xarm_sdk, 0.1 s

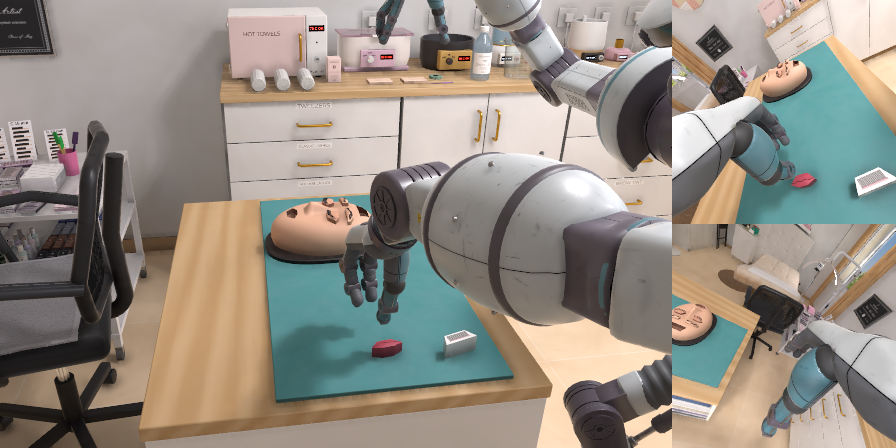R 515 -586 1158, 0 0 -100, 100 0 0, 119, tips 21 -14 152, 30 130 154, 6 130 155. L 630 110 880, 1 -3 -100, -45 89 -3, 32, tips 21 -32 154, 30 -84 155, 6 -85 155. Base. Camera 678 850 1371, 1 -90 -44, -100 -1 0
right.set_servo_cartesian([515.3, -586.4, 1157.6, 179.9, -0.1, 90.0])
right.set_gripper_position(850)
right.move_thumb(21.3, -13.6, 151.9)
right.move_index(30.0, 129.6, 153.6)
right.move_middle(5.7, 130.2, 154.5)
left.set_servo_cartesian([630.4, 110.0, 879.5, -178.3, -0.3, -153.2])
left.set_gripper_position(228)
left.move_thumb(21.3, -32.0, 153.6)
left.move_index(30.0, -84.1, 154.5)
left.move_middle(6.0, -84.5, 154.5)
base.move(0.0, 0.0, 0.0)

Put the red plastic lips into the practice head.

right.set_servo_cartesian([515.3, -587.1, 1157.5, 180.0, 0.0, 90.0])
left.set_servo_cartesian([627.6, 135.1, 869.1, -179.5, -0.4, -159.6])
left.set_gripper_position(229)
left.move_thumb(21.2, -32.2, 153.5)
left.move_index(29.7, -84.2, 155.2)
left.move_middle(6.0, -84.3, 154.6)
base.move(0.0, 0.1, 0.0)
